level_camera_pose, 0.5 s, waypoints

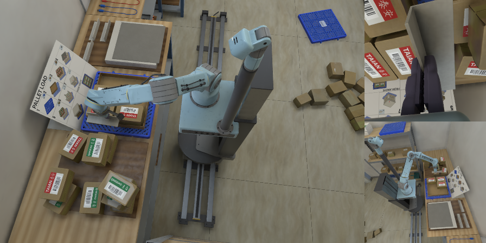R -364 1169 524, -3 100 6, -16 5 -99, 2. Base. Camera 1391, 0 92 39, 100 0 0
R409792381497600506484505401002 B500500500

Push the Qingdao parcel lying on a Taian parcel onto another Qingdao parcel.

R409829379497600506484505401000
